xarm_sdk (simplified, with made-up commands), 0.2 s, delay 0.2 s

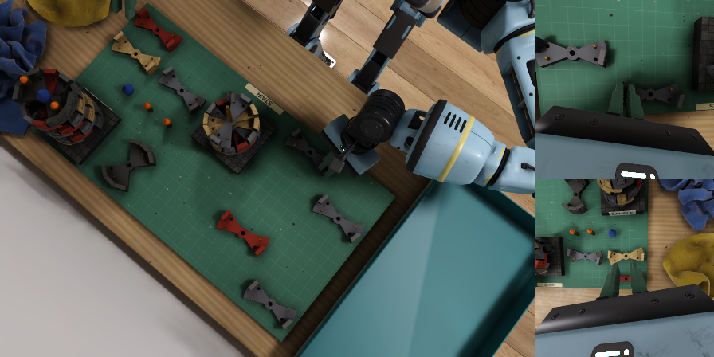R 481 -289 160, 42 9 -90, 20 -98 0, 18. L 451 206 35, 41 -10 -90, -23 -97 0, 7. Base. Camera 689 250 1080, -14 -12 -98, -63 77 -1
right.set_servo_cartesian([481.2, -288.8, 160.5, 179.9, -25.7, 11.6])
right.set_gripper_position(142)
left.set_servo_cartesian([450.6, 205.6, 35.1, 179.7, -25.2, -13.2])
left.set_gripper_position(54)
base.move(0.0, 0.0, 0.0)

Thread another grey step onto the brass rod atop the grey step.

left.set_servo_cartesian([457.9, 192.8, 87.5, 179.7, -25.2, -18.5])
left.set_gripper_position(0)
base.move(-0.2, -0.1, 0.0)
